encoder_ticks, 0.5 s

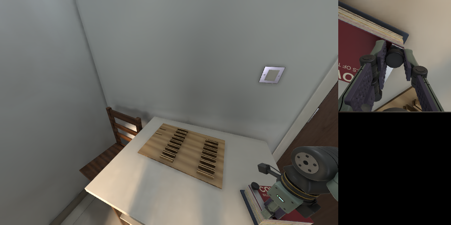R joints 117 110 -78 128 113 -86 160, 462 -273 91, 0 0 -100, -53 85 0, 23. Torso joints 617. Base. Camera 245 18 551, 85 17 -50, 20 -98 0
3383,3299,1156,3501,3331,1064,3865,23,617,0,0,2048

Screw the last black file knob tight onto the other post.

3358,3191,1207,3501,3278,959,3178,38,617,0,0,2048
